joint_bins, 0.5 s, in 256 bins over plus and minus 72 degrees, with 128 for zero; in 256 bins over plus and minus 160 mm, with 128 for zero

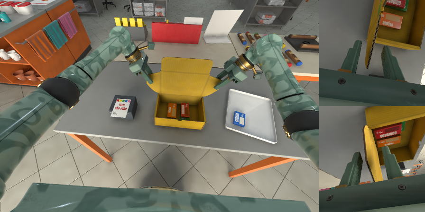R joints 58 28 -28 64 111 -122 -28, 580 -241 187, 2 49 -87, -100 6 1, 36. L joints 70 13 -51 53 110 -103 -31, 598 72 189, -3 -50 -87, -100 6 0, 36. Torso joints 377. Base. Camera 126 4 605, 59 3 -81, 6 -100 0

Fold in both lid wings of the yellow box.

128 128 128 128 128 128 128 0 128 128 128 128 128 128 128 0 128 128 128 128
